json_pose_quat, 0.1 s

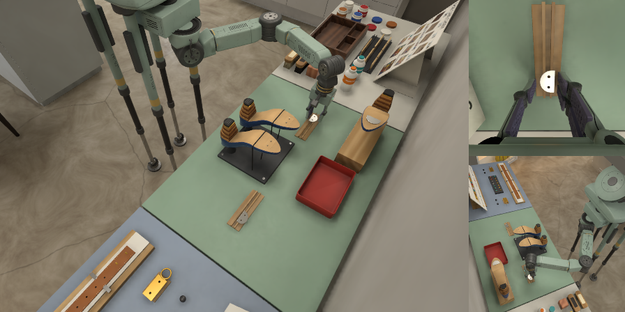R 767 151 836, 0 0 -100, -100 1 0, 39. Base. Camera 979 -734 1732, -33 47 -82, 82 58 0
{"arm": {"position": [0.767, 0.151, 0.836], "rotation": [0.001, 0.705, -0.709, -0.002], "gripper": 0.039}, "base": [0.000, 0.000, 0.000]}

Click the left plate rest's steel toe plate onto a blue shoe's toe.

{"arm": {"position": [0.767, 0.151, 0.830]}}
